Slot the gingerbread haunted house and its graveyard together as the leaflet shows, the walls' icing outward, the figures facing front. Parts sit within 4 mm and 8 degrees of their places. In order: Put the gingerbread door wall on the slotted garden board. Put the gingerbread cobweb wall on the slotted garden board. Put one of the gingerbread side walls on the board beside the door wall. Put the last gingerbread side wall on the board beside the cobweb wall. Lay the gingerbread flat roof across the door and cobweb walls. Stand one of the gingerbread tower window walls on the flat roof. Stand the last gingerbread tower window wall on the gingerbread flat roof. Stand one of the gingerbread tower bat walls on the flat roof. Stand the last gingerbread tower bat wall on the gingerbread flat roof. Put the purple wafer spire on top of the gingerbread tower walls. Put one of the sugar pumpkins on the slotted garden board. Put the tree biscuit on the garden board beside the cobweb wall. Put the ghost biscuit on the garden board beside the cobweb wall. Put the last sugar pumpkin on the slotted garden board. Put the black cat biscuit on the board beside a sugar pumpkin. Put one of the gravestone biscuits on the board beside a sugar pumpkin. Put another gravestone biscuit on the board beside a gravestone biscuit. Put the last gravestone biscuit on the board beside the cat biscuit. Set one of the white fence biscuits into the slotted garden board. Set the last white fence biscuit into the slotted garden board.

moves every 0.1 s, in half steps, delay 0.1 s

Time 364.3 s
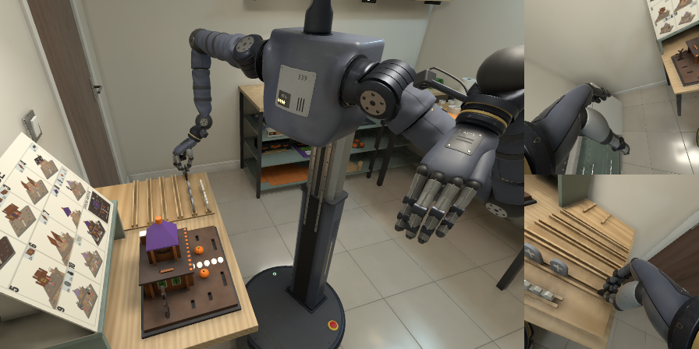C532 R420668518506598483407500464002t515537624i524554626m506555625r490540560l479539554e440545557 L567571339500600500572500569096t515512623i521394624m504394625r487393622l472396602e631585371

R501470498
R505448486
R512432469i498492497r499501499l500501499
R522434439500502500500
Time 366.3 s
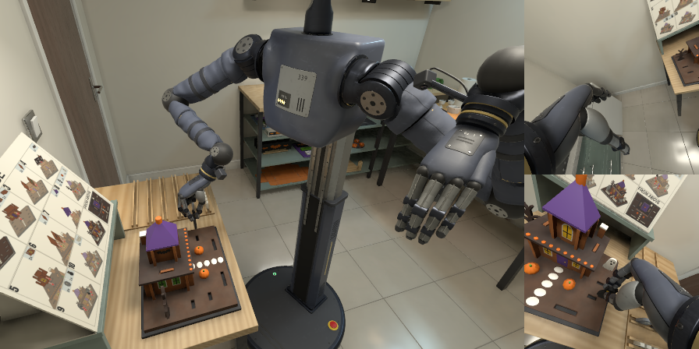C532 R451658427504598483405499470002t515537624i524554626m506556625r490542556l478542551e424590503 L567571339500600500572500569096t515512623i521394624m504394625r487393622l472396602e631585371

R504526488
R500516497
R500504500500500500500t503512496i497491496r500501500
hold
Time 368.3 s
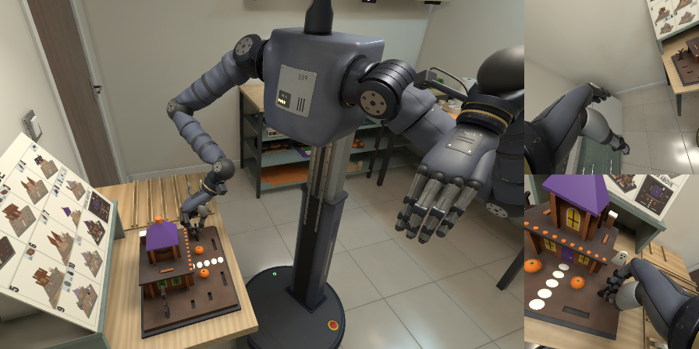C532 R451668425504598480403499475002t515537624i523553625m506555625r490543556l478542551e427595502 L567571339500600500572500569096t515512623i521394624m504394625r487393622l472396602e631585371

Rt501507498i499495499m500497499
R500504500t500501500i500499500m500499500
R500502500t500499500i500501500m500501500e498498493
R500500500t500498500i500502500m500503500
R500496500t500497500i500504500m500504500
R500492500t500494500i500509500m500506500r500499501l500499501
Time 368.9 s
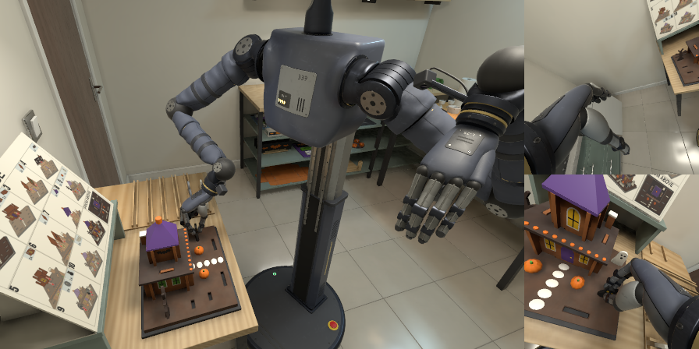C532 R451668425504598480403499475006t514535625i523555626m506557625r490543556l478542551e427595501 L567571339500600500572500569096t515512623i521394624m504394625r487393622l472396602e631585371

R500480500t500494500i500509499m500506500r500499504l500500503
R500466503502500501500m500505500l500499503
R496448515506500502500i500503500r500499507l501498505
R488438531513498503500r500499505l501499503e479464514
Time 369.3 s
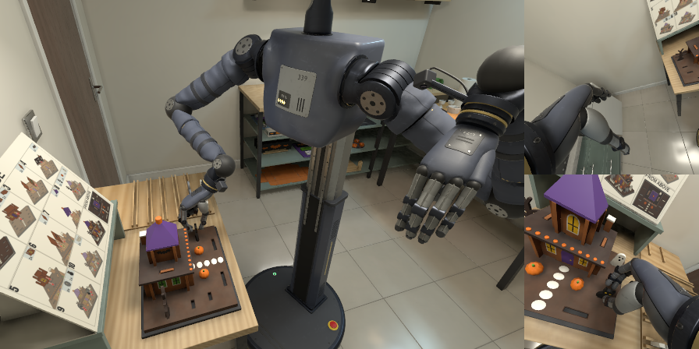C532 R451662426504598481403499475021t514529624i523565625m506564625r490542560l478541554e425593503 L567571339500600500572500569096t515512623i521394624m504394625r487393622l472396602e631585371

R481458564525494507500r500499505l500500503e479460524
R472486592537492511500r500500502l500500502e485464536
R468502607544492511500e491468541
R470508608544492511500e493472538
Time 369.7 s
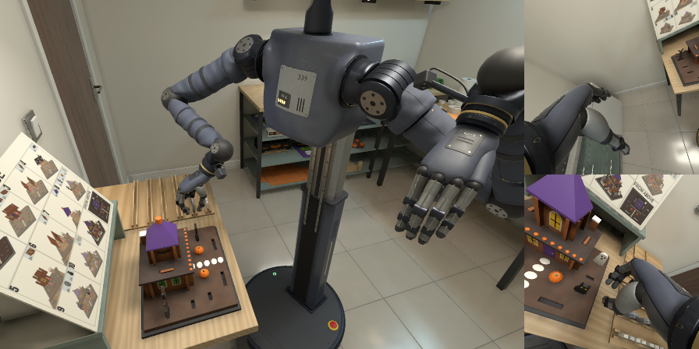C532 R447655439499600498404499471022t514528624i523565626m506565625r490540565l478540558e422586507 L567571339500600500572500569096t515512623i521394624m504394625r487393622l472396602e631585371

R473514598539492512500l501500501e497480533
R476518580533494510500e500488526
R485522549522496507500l500499501
R494526524l500499501
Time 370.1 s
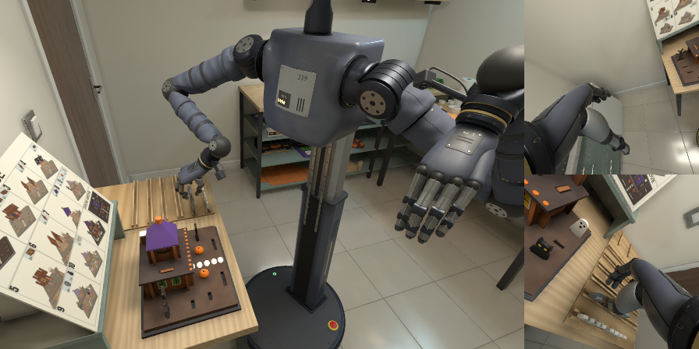C532 R440658462490595528406500466022t514528624i523565626m506565625r490541566l479540559e422581515 L567571339500600500572500569096t515512623i521394624m504394625r487393622l472396602e631585371

R499518507503500502500
R499506502502500501500
hold
R500500500
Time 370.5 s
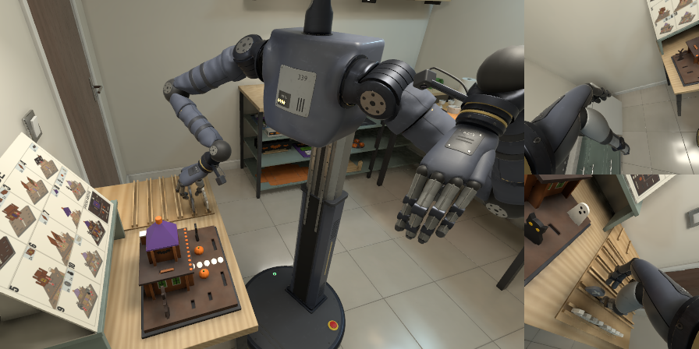C532 R440661464488594531406500465022t514528624i523565626m506565625r490541566l479539560e422583515 L567571339500600500572500569096t515512623i521394624m504394625r487393622l472396602e631585371

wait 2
R501512498t501505500i500494500m501496500
R501524498
R501530498t500505500i500494500m500495500
R501530498498502499500t500505500i500494500m500495500
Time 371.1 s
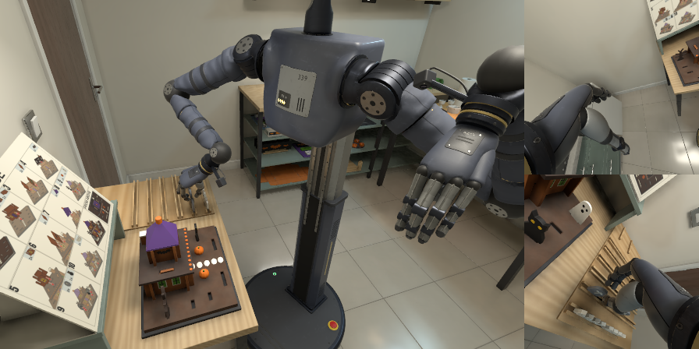C532 R440664464488594531406500465015t515532624i523561626m507562625r490541566l479539560e422584515 L567571339500600500572500569096t515512623i521394624m504394625r487393622l472396602e631585371

R502522501t500504500i500494500m500495500
R499514502500500500500t500505500i500494500m500495500
Rt500503500i500497499m500495500
Rt500502499i500497499m500499500
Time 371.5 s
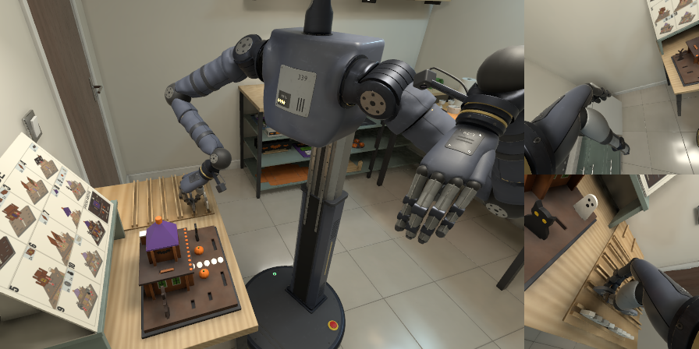C532 R440669464489595531406500466004t515536625i524555626m507556625r490541566l479539560e423586514 L567571339500600500572500569096t515512623i521394624m504394625r487393622l472396602e631585371

R502502501t501507498i499495499m500499499l500500499
Rt501512496i499493498m499497498r500500497l501500497
Rt502515495i498492497m499495497
Rr500500497l501501497
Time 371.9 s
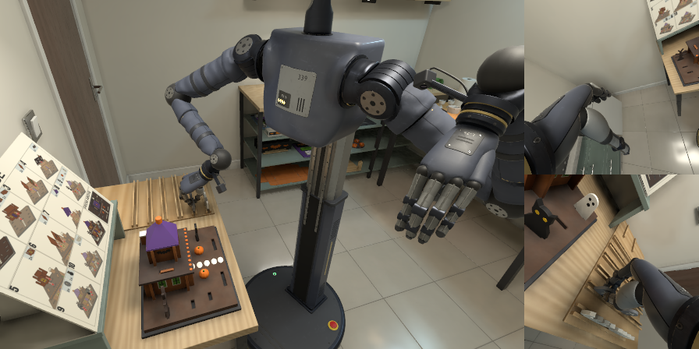C532 R440669464489595531406500466003t515537625i524554626m506555625r490541564l479539558e424586514 L567571339500600500572500569096t515512623i521394624m504394625r487393622l472396602e631585371

Rr500500497l501500497
R500500500i498492497l500500498
R500492500t502513496m500495498r500500497l500500498
R500476500
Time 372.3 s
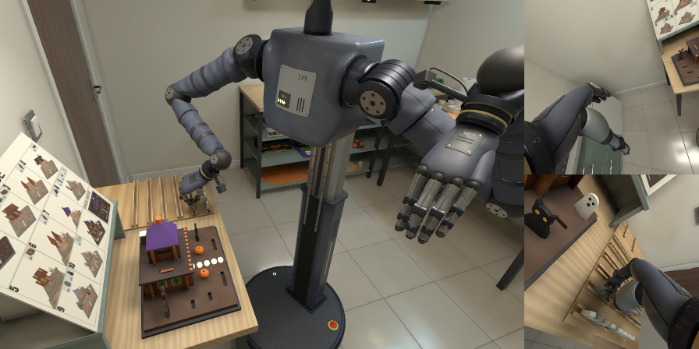C532 R440669464489595531406500466002t515537624i524554626m506555625r490540561l479539555e424586514 L567571339500600500572500569096t515512623i521394624m504394625r487393622l472396602e631585371

R507458488r500501497l500501498e492486491
R520446468e490496470
R539450439500502500500e498522438
R556468412r499501498l500501499e512548403
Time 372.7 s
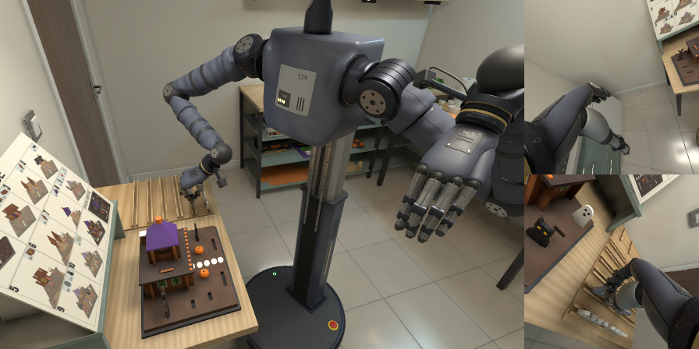C532 R442661461489595530406500466002t515537624i524554626m506555625r490541558l479540553e422585512 L567571339500600500572500569096t515512623i521394624m504394625r487393622l472396602e631585372

R564484401502502501500e525554383
R566492402e517518351
R563492402499502502500e509478328
R558488398e523464330
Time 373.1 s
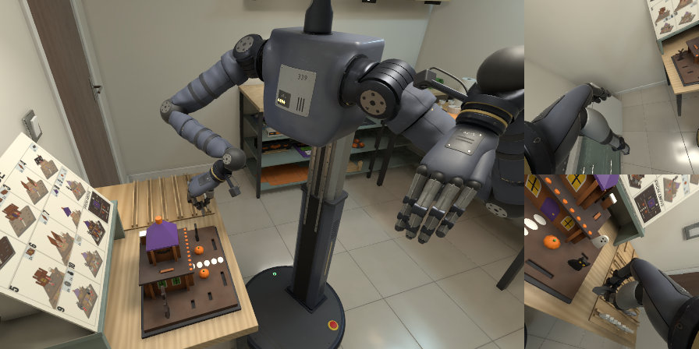C532 R455656441489594531406500467002t515537624i524554626m506555625r490542556l478541552e425592486 L567571339500600500572500569096t515512623i521394624m504394625r487393622l472396602e631585371

R556488392500502500500e539460345
R544488385500504500500e547458367
R530488379e551470398
R520488376500502500500e554484420
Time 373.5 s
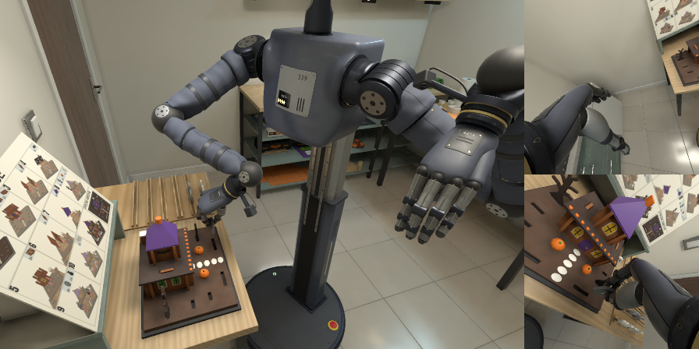C532 R466654418488594531405498469002t515537624i524554626m506555625r490542556l478541552e433584453 L567571339500600500572500569096t515512623i521394624m504394625r487393622l472396602e631585371

R511488375
R510488373497502500500e564510446
R508492375e575530459
R509506388499502502500e584538466
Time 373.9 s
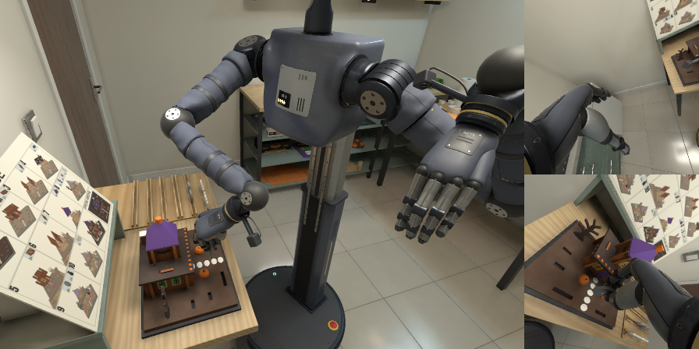C532 R470651387489594531404498471002t515537624i524554626m506555625r490542556l478541552e450584435 L567571339500600500572500569096t515512623i521394624m504394625r487393622l472396602e631585371

R506522411e582534472
R502542451e560530488
R498552486e538532504
R496546502e523532513
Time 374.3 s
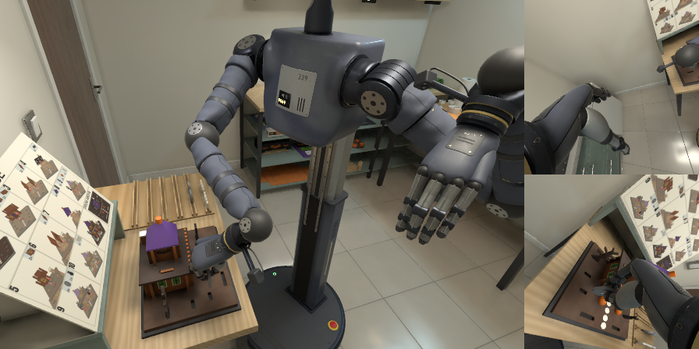C532 R472657371489594532404498472002t515537624i524554626m506555625r490542556l478541551e464591431 L567571339500600500572500569096t515512623i521394624m504394625r487393622l472396602e631585371

R498532503
R499516502
hold
hold
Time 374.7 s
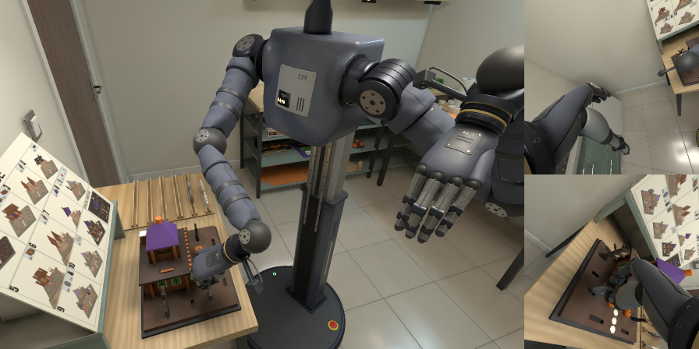C532 R472663371488594531404497472002t515537624i524554626m506555625r490542556l478541551e466593432 L567571339500600500572500569096t515512623i521394624m504394625r487393622l472396602e631585372

hold
hold
Ri498491496r500501500l500501499
R499502502
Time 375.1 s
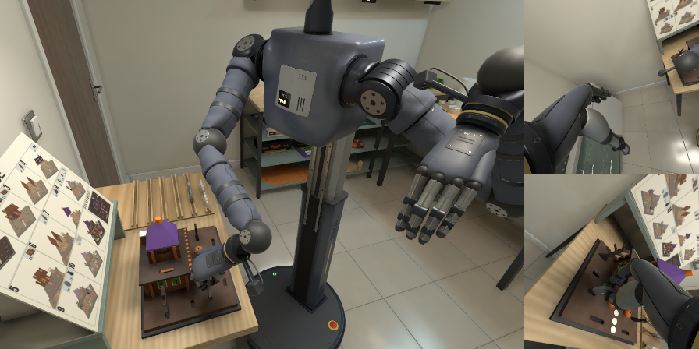C532 R472663371488594531404497472002t515537624i524554626m506555625r490542556l478541551e466594432 L567571339500600500572500569096t515512623i521394624m504394625r487393622l472396602e631585372

hold
R500500503
hold
hold
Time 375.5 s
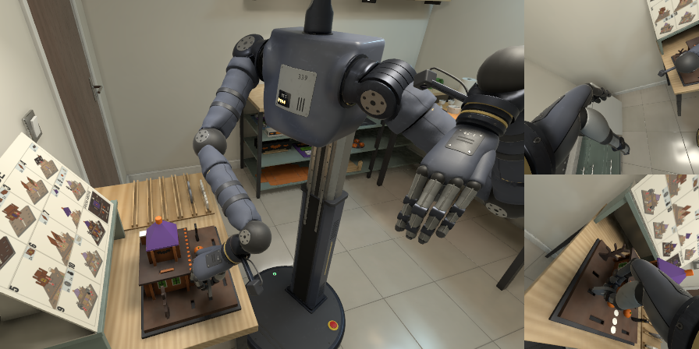C532 R471663371488594531404497472002t515537624i524553626m506555625r490543556l478542551e466594432 L567571339500600500572500569096t515512623i521394624m504394625r487393622l472396602e631585372

R500500500
R500504497501502498500
R500508497502504497500
R501508498502502497500
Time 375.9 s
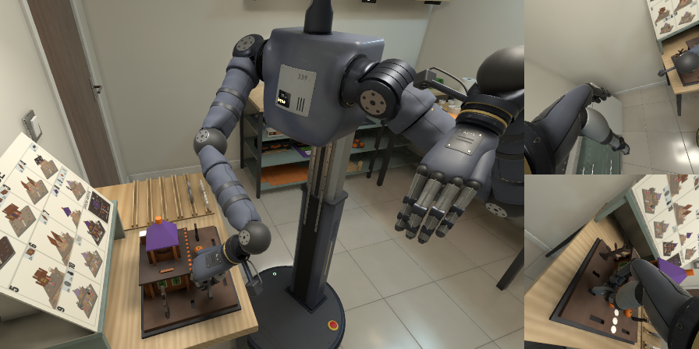C532 R472664371489594531404498473002t515537624i524553626m506555625r490543556l478542551e467594432 L567571339500600500572500569096t515512623i521394624m504394625r487393622l472396602e631585372

R500504500
hold
hold
L499502502
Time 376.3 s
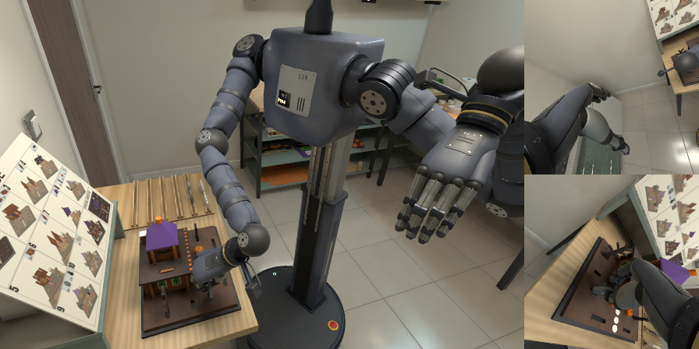C532 R472664371490594532404499473002t515537624i524553626m506555625r490543556l478542551e468594432 L567571339500600500572500569096t515512623i521394624m504394625r487393622l472396602e631585372

R498498499e497506498 L500508500e500508500
Re491512498 L500518500e501518498
R500498500e487520497 L500526500e500526497
Re486522499 L500530500e500532497
